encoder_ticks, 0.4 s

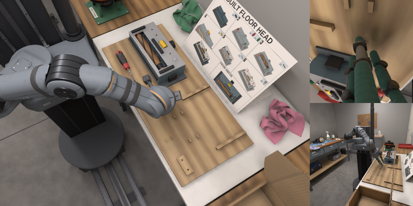R joints 59 -117 62 66 24 59 -27, 287 379 47, -35 37 -86, 61 -61 -51, 31. Torso joints 790. Base. Camera 652 127 894, -39 22 -89, 49 87 0
2717,714,2759,2802,2321,2714,1735,31,790,0,0,2048

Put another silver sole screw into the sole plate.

2795,794,2896,2750,2546,2909,1355,31,790,0,0,2048
